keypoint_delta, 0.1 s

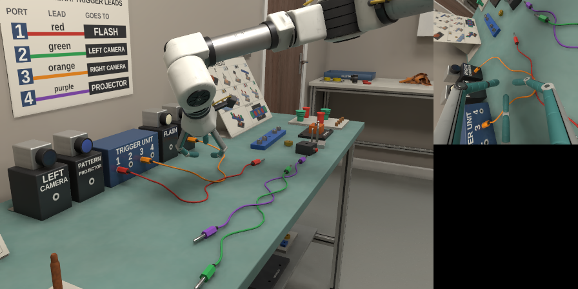R -29 290 958, 6 67 74, -6 74 -67, 36, tips 0 -24 199, 21 12 200, -21 13 200. Base. Camera 371, 0 28 96, 100 0 0

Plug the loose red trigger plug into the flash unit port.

R512502525548501493530506488t500500500i500500500m500500500 B500500500
